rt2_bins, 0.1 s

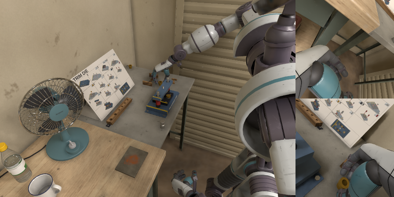R 525 -580 894, 4 1 -100, 97 22 5, 35, tips 22 30 153, 34 86 155, 9 86 154. L 221 25 778, -20 -90 -39, -87 -2 49, 40, tips 21 -27 153, 30 -88 155, 6 -88 154. Base. Camera 211 596 1695, 26 -74 -62, -95 -31 -4

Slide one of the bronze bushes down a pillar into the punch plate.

0 128 128 128 128 128 128 196 128 130 128 128 126 128 128 126 128 128 128 128 128 128 128 168 128 128 128 128 128 128 128 128 128 128 128 128
